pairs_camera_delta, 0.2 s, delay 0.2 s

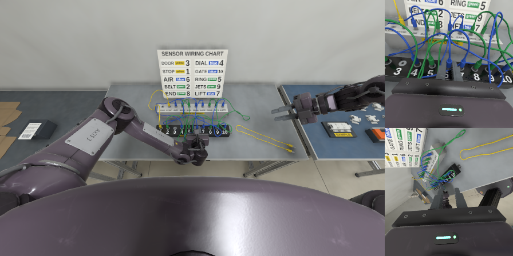R 365 -56 558, -65 17 74, 54 79 29, 28. L 27 3 732, 0 -58 81, 100 0 0, 13. Base. Head 0 60. Camera 708, 0 -49 -87

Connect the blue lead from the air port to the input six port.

R: position x=+0 y=+0 z=+0 rotation rx=+0.0 ry=+0.1 rz=-0.1 | L: position x=-5 y=-9 z=+7 rotation rx=+0.0 ry=+0.1 rz=+0.0 grip=-12 | base forward=+0 left=+0 turn_left=+0.0 | head pan=-0.1 tilt=+0.0
